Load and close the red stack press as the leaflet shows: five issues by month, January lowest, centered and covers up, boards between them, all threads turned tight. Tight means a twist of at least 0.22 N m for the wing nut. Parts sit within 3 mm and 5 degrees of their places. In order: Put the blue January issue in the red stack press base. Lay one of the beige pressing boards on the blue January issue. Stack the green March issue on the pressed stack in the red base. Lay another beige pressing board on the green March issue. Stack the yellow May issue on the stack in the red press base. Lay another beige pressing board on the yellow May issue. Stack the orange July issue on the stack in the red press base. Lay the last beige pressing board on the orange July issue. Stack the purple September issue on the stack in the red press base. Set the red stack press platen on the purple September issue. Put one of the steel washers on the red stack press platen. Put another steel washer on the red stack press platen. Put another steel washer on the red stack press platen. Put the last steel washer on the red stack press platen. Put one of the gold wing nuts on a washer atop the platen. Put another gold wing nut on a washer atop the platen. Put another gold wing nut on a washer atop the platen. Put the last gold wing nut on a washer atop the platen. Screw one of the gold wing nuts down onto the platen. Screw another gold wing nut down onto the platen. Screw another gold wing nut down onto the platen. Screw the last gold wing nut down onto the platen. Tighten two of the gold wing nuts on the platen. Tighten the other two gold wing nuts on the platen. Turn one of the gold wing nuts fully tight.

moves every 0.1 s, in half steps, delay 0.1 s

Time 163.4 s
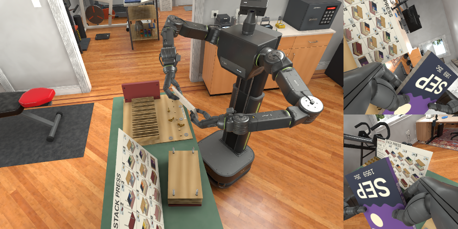C542 R507644441563564456427532440006t512530604i516549606m503547605r490545601l478544591e502605550 L524652423438483577575458551003t513469604i517453606m503453605r489453601l477450592e642645417

Rt500499500i500502500m500503500r500503500l500503500
Rt500498500i500503500m500503500r500503500l500504500
Rt500493500i501508499m500507500r500508501l500508500
Rt500494500i502506499r500509501
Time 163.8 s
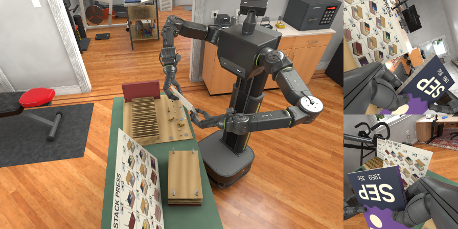C542 R508644441563564456427532440011t512528604i515552606m503550605r490548601l478547591e502605550 L524652423438483577575458551003t513469604i517453606m503454605r489454601l477450592e642645417

Rt501496500i502504500m500505500l500507500
Rl499506500
hold
Ri501499500 Lt501472486m500507497l500501500
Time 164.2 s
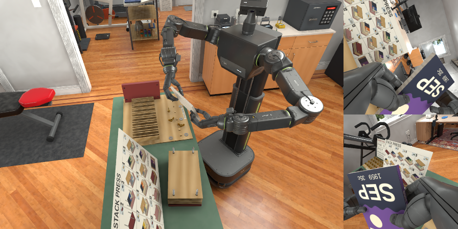C542 R508644441563564456427532440021t513523604i517557606m503556605r490556602l477556591e502605550 L524652423438483577575458551003t513469604i517453606m503454605r489454601l477450592e642645417

hold
R501498504l500501500
R495492508 L502498503
R485484514 L504498499
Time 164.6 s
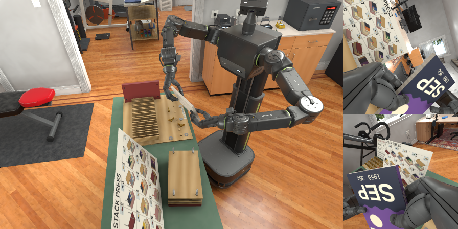C542 R507644441563564456427532440021t513523604i518556606m503556605r490556602l477558591e502605550 L524652423438483577575458551003t512469604i516453606m502453605r489454601l477451592e642645417

R474476526499498503500 L509502492502498499500
R460474541500494507500 L515510479507496496500
R446482564502486518500r500501500 L518524465517488489500
R436500589502474529500e477512563 L520538454527482483500
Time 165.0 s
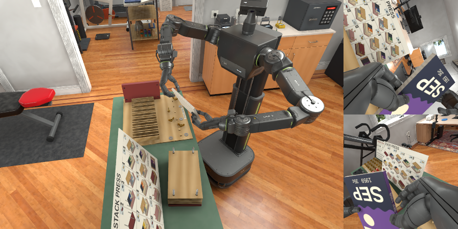C542 R502641445563565457427530438021t513523604i518556606m503556605r490556602l477558591e501605554 L525653420437483576574456551003t512469604i516453606m502453605r489454601l477451592e643645417

R429518611506466542500t500499500i500501500m500501500l500501500e475516579 L519548445537474476500
R426532625507458551500e476522592 L518554440542472473500
R424540633509454554500r500501500e480526594 L517556439544470472500
R424544636508452557500e484530596 L517558439545468470500
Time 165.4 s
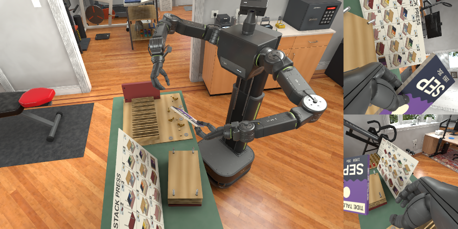C542 R490645464551581471435514425023t513522605i518557606m503557605r490557602l477559591e497607567 L528661409424478561558435549003t512469604i516453606m502453605r489454601l477451592e646644417

R423546638508452557500t500499500e491532599 L517560439545468470500t501473487i500521490l500501500
R423546638508452557500e496534596 L519562438544468472500
R424548640509452558500i500501500m500501500l500501500e503532596 L519564438542470473500
R426548639509452558500 L521566436542470473500
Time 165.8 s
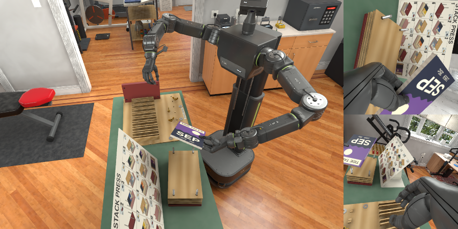C542 R476653488527595486456500410024t513521604i518557606m503557605r490558602l477559591e495612585 L530672397411479540537415538003t512469604i517453606m502453605r489453601l478452592e646641417

R426550639509452558500t500499500r500501500 L519566438540472474500
R424550640508452557500 L520564439537472473500
R424550640510452556500i500501500m500501500l500501500 L518556447532476476500
R426550639508454557500e531534585 L513542461525482484500
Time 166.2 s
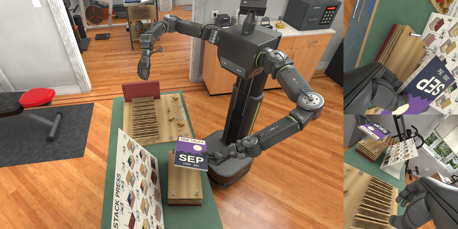C542 R462662512496600494484494401025t512520604i518558606m503558605r490559602l477560591e497619602 L533684386403486520518404520003t512469604i517453606m502453605r489453602l478452592e642640416

R434550629509458554500 L510526475517488489500
R443550611509464547500
R458552582506472534500
R473554551504482521500
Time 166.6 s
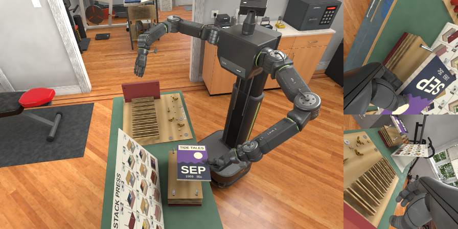C542 R450671533467594495510498401026t512520604i518559606m503559605r490559602l477561591e503625617 L534689381401491513510401512003t512469604i517453606m502453605r489453602l478452592e639640416

R489554527
R497552509
R501544504
R501532502
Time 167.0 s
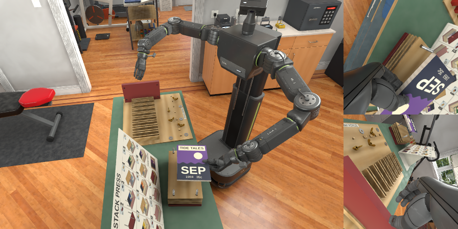C542 R447680537462592494516500401026t512520604i518559606m503559605r490559602l477561591e505629619 L534689381401491513510401512003t512469604i517453606m502453605r489453602l478452592e639640416

R504520502
L501498502t500473487i499521490l500501500
R503504501
hold
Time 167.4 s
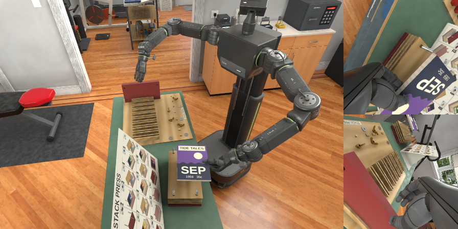C542 R447684538462592494516500401026t512520604i518559606m503559605r490559602l477561591e505630619 L534689381401491513510401512003t512469605i518454606m502453605r489453602l478452592e639640416

Li498519491r501503499
hold
hold
hold
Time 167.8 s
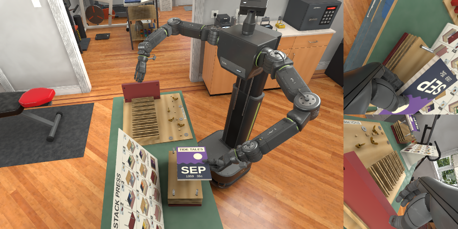C542 R447684537462592494516500401026t512520604i518559606m503559605r490559602l477561591e505630619 L534689381401491513510401512003t511470605i518455606m503453605r490453602l478452592e639640416

R503498501
L503498501
hold
R503498501
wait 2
R503506501 L504506502506500501500t502471486l500501500
R504516502499500503500 L504516502512500500500
R502530503 L504532499521500499500
